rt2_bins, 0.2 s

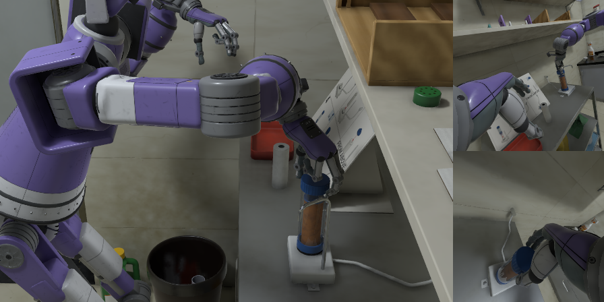R 509 -140 202, 1 1 -100, 69 -72 0, 68, tips 15 5 124, 24 88 125, 6 88 125, -10 40 66. L 305 321 295, 19 -46 -87, -80 44 -41, 81, tips 15 1 124, 24 -95 126, 6 -95 125, -10 -41 66. Base. Camera 314 -1234 890, 1 87 -49, 100 -1 0

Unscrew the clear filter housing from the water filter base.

0 128 128 128 127 129 49 74 128 128 128 128 128 128 128 128 128 128 128 128 128 128 128 128 128 128 39 128 128 128 128 128 128 128 128 128 128 128 128 128 128 128
